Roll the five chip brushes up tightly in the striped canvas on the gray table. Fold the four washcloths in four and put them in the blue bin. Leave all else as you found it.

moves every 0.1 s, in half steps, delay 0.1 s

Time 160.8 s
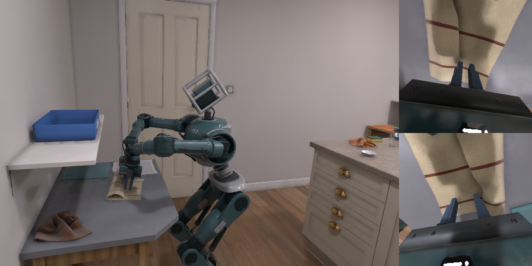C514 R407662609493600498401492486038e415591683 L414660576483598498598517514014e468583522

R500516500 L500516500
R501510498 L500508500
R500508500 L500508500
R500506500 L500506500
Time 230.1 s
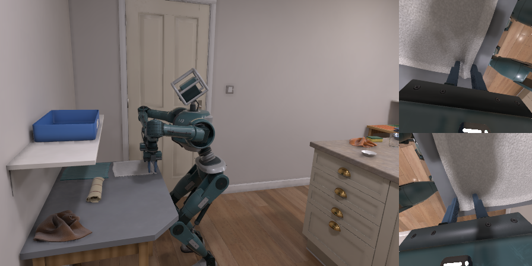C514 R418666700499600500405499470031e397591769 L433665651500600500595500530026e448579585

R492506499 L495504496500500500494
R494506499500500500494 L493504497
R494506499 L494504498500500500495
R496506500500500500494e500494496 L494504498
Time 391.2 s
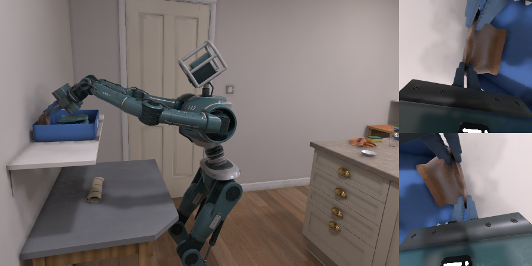C514 R335556555429555456447417483008e412547641 L342555533417555493553583517008e456547516

R522502509505498489500 L525502508505498489500
R522502509505498489500 L522502509504498486500
R522504509504498486500 L524502510504498486500
R526506511505498483500 L528506512504498484500
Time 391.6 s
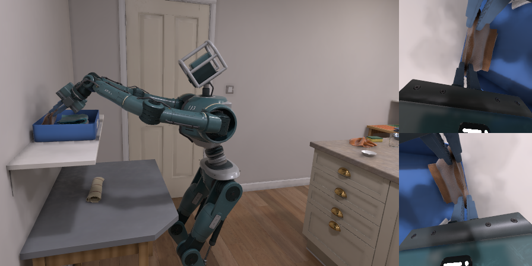C514 R340556557434562457441422480008e412546643 L347555535422562493560578521008e457545515

R532510511509498480500 L533510510507498479500
R534512512509498480500 L536512513508498477500
R534514512508498477500 L538514514508498477500
R531518513508498477500 L536520513509498478500
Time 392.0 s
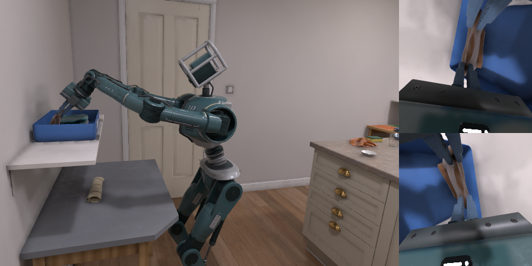C514 R346558559444572460431432475008e412544643 L354557537431572495569568525008e457544515

R532524511509498478500 L532524511509498478500
R532528511509498478500 L533526510508500477500
R530528511509498478500 L532526511508500477500
R528528510508498477500 L530528511508498477500
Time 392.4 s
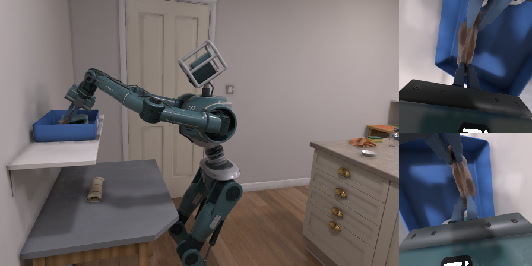C514 R353563562457582463421446471007e412545643 L361561540443582499579554529008e457544515

R525530508507498479500 L527530509508498477500
R522530509509498480500 L525530508509500480500
R522530509509500480500 L523530508509500480500
R519530506508500482500 L522530505506498481500e498502506
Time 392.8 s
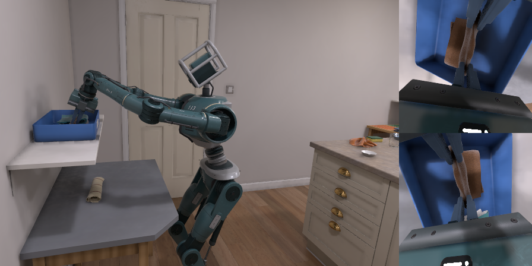C514 R359569564471590468414460467007e412546642 L367567542457590504586540533007e456546516

R516528504506498485500 L517528505504498484500
R515526506505498487500 L516526504505498487500
R513524505505498487500 L514526504505498487500
R507516503 L510516502
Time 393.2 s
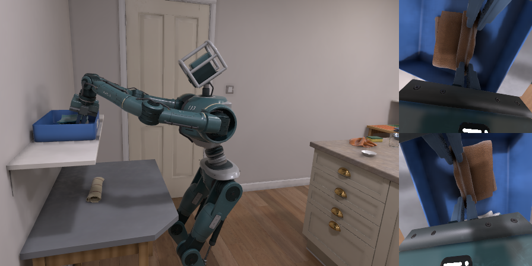C514 R363575565481594472411472465007e412548640 L371574543467594508589528535007e455547517

L504506502
hold
hold
hold
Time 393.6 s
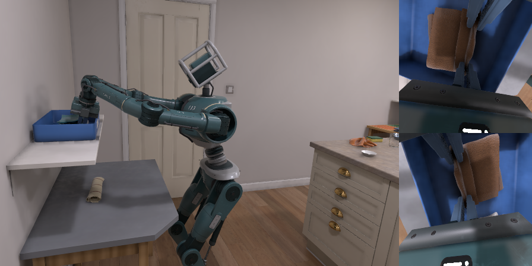C514 R364577566485595473410475464007e412549639 L372575544470595509590525536007e455548517

R500500500501500498503 L502502501501500498503
R502500501501500498513 L502500501501500498513
R504500502 L502500501
R504498502500500500507 L504498502500500500507
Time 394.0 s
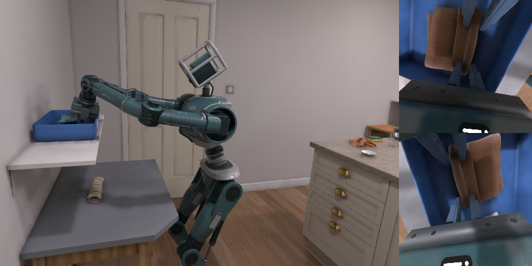C514 R364577566485595473410476464020e412549639 L372576544471595509590524536020e455548517

R504498502 L506498502
R504498502500500500507 L504498502500500500507
R506498502 L504498502
R506496502e501492509 L506496502
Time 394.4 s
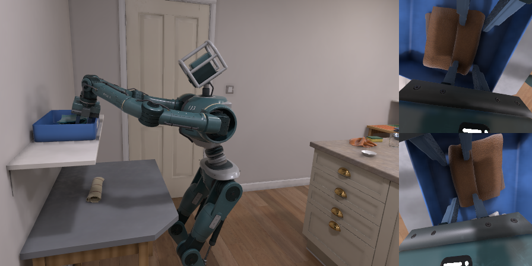C514 R365576566485595473410476464034e412549640 L373575544471595509590524536033e455548516

R507492503 L508492501
R509488504 L510486502
R514486504 L512484503
R514484504 L513484505
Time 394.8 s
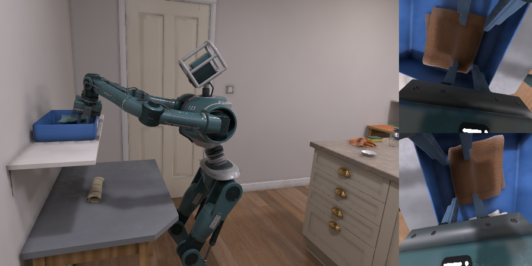C514 R366575567485595473410476464034e412548642 L375573545471595509590524536033e456547515

R511478505499502502500 L511480505499502502500
R510474507498502504500 L508474501498502504500
R508470506498502504500 L508470501498502504500
R510470507498502506500 L511468500498502504500
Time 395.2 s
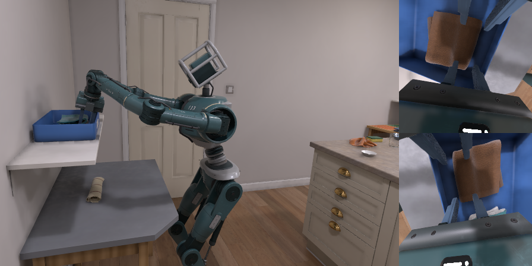C514 R369570568483595473410474465034e412546644 L377568545469595508590526535033e457546514

R514458508499502508500 L513458499497502507500
R516446513500502511500 L519446497493502510500
R518438514499504513500 L523438497493502512500
R518438514499504513500 L524438495493500510500e518464488
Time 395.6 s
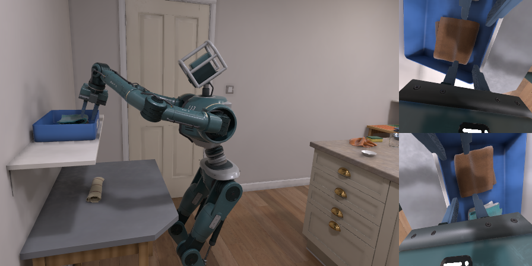C514 R372560570477593472411468467034e412542647 L380559545464593506589532533033e459542512

R518440514499502513500 L521438496493500510500
R515444515499502513500 L519444497493500510500
R509464510 L512464498
L505488498497500501500
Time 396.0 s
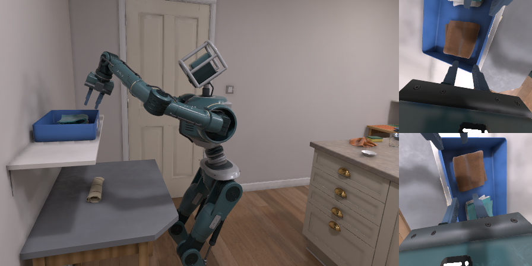C514 R375547573467590472414459469034e414536650 L385546545457590502586541531033e463535510

hold
hold
hold
hold
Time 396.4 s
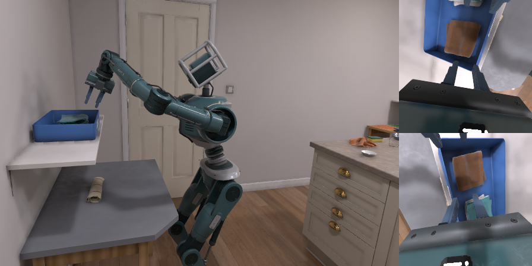C514 R375547573467590472414459469034e414535650 L385546544457590501586541531033e463534510

R511492509494512498500e502492516 L514492497506488501500
R520484519489526495503 L529484493510474502503
R525478528487532495500 L537478490512468503500
R525480528488530493500 L537480490514468504500
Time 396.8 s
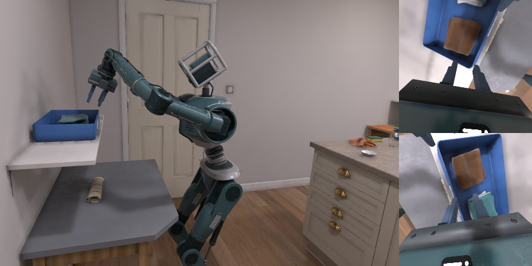C514 R378545576466589471410460482037e414534653 L389543543456590500581540543036e465534508

R522482525488530493500 L534480491514470504500
R523482523490530493500 L536480491512470503500
R524480525490530493500 L537480490513470501500
R526480526488530493500 L537480490513470501500e528480481
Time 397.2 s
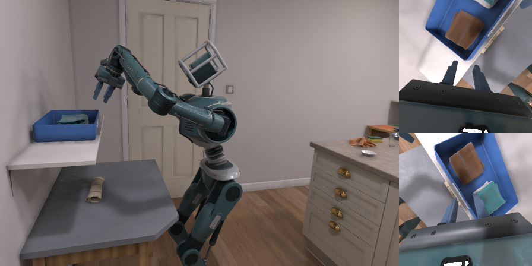C514 R383541581463589472407463506037e415533658 L397539542454589498568537563036e468533503

R523482527488530493500e510480528 L535480489512468503500e535470480
R524482525490530493500e515472530 L536480491512468503500e536470483
R524480525490532493500e515474526 L536480491512470503500e529478484
R522482525488530493500e515478526 L534482491512470503500e523486486
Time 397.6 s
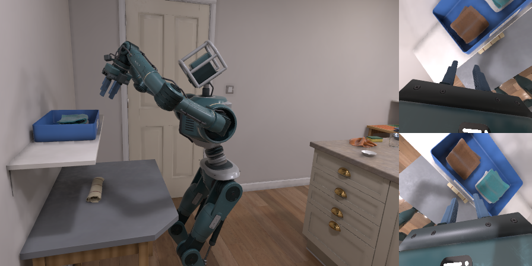C514 R388536587461588473410469530037e417529664 L405535539453588496550531581036e475528499

R516486524487528499500e516478533 L529486488510470507500
R511490524487528505500e514486534 L524488489508472512500
R510490524486528507500e511494531 L521490487506474516500
R508490523484528506500 L520490484506474516500
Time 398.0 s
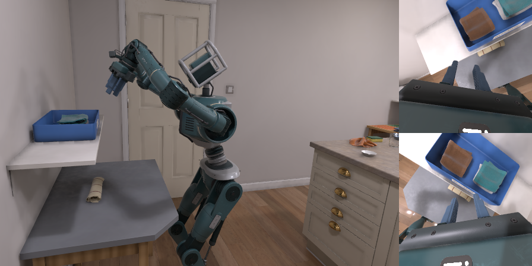C514 R391533592454585474419472552037e420525670 L411532537448585491530528591036e480526495

R505490524485526509500 L520490484506472516500
R507490525485526509500 L521490487506472516500
R510490524486528507500 L521490487504472517500e529486488
R507490525486528507500 L521490485505472515500e535478489
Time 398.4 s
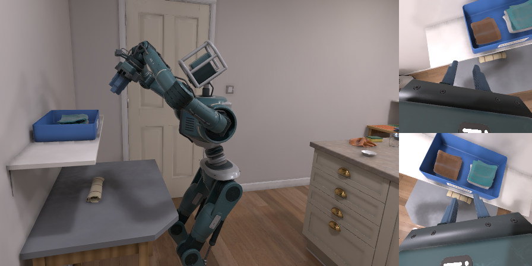C514 R393531597443579475433474570037e422525676 L415530534441579484507526596036e484526492

R507490525485526509500 L521490485506474516500e532482492
R509490525485526509500 L523492486506474516500
R509490525486528507500 L523492486505472515500
R507490525486528507500e518482519 L521490485505472515500e523484497
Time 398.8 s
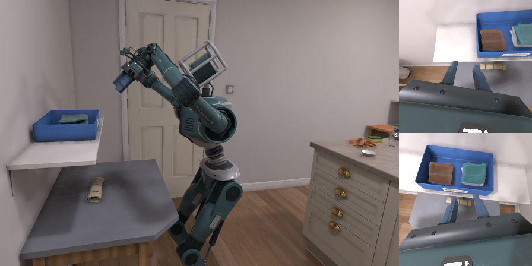C514 R395529602434572479451479584037e424524680 L420528531436572474485521597036e491523490

R507490525486528507500e524476521 L521490485506472516500e531478498
R511490526486526507500e523480518 L523490486506472516500e529480499
R511490526485526509500e521482518 L523490486505474515500e528480501
R508490527485528509500e525478517 L522490483505474515500e531478504
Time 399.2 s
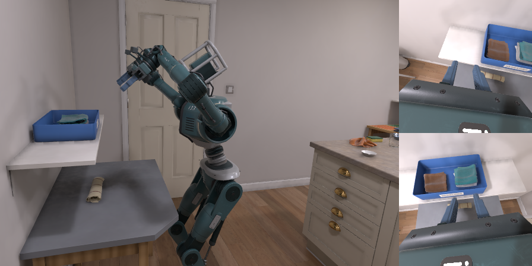C514 R396527608426566486470486594037e428520683 L425526528434566463463514592036e496519489

R509490525486528507500e529474514 L524490484506472516500e533474505
R511490526486526507500e531472515 L525492487506472516500e533474510
R511490526486526507500e531474513 L525490487505472515500e532472511
R509492525486526507500e528476510 L523490488505476515500e530476511
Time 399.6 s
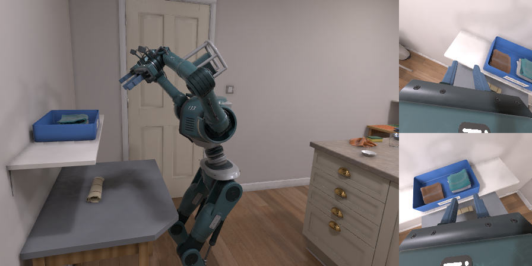C514 R398524613420560495490495599037e434515687 L430524525435560453444505583036e503514490

R505494515491516505500e517484505 L515494491502484510500e519484506
hold
hold
R500500500500500500500
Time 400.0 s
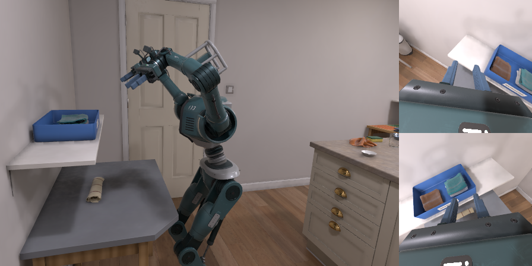C514 R399523616418557500500500600037e438512689 L433523523437557447436500577036e507510492

R500500500
hold
B494500500
R500500500 B483500500
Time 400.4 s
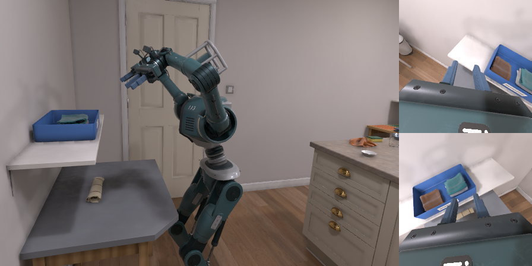C514 R399523616418557500500500600037e437512688 L433523523437557448436500577036e507510492

B470500500
B458500500
B449500500
B442500500
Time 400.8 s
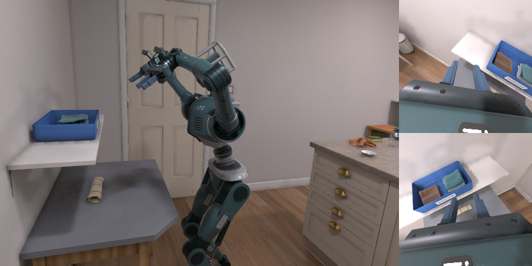C514 R412523621418557500500500600037e448512692 L445523528437557448436500577036e518510496

B437500500
B434500500
B435500500
B438500500
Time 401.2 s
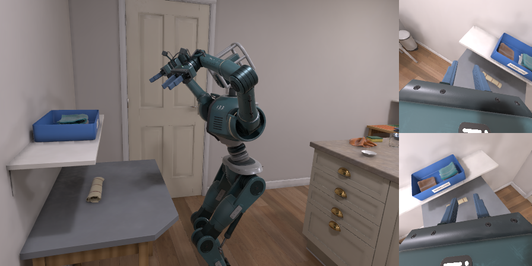C514 R438523630418557500500500600037e473512701 L471523537437557448436500577036e543510505

B443500500
B450500500
B459500500
B470500500
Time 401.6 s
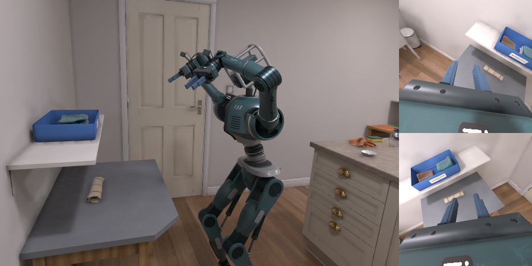C514 R461523638418557500500500600037e496512709 L494523545437557447436500577036e566510513

B482500500
hold
B500500502
B501500506
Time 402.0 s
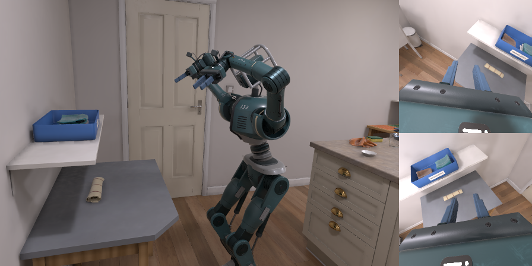C514 R467523640418557500500500600037e505512713 L500523547437557447436500577036e575510516

B500500511
B500500515
B500500518
B500500522
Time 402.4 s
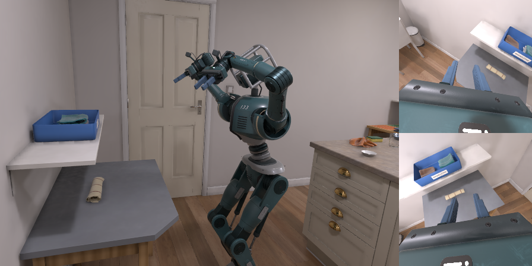C514 R466523636418557497497500600037e502512710 L503523544439557445433500575036e578510516

B499500526
B499500531
B500500534
B500500538
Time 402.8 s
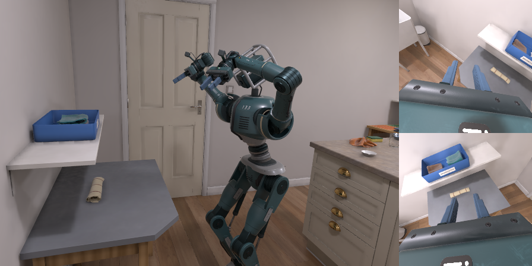C514 R466523626419557491489500599037e496512704 L510523538444557440428500569036e586510515

B500500541
B500500545
B500500548
B500500552
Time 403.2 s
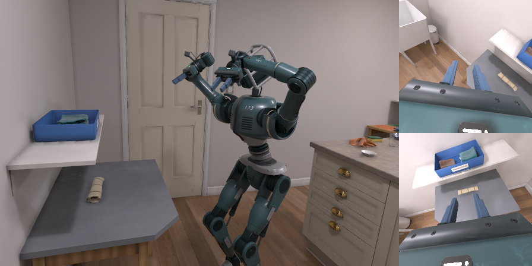C514 R467523611420557480476500597037e488512692 L522523529451557434419500559036e600510516

B500500555
B500500558
B500500561
B500500564
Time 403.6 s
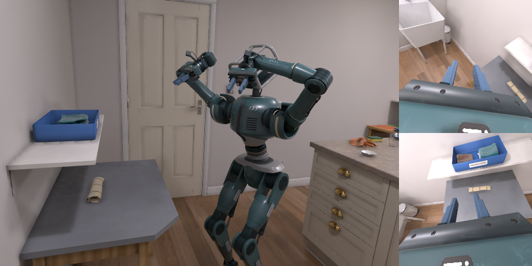C514 R472523592425557467460500592037e479512676 L540523520463557427411500545036e618510520

B500500567
B500500569
B500500572
B500500574
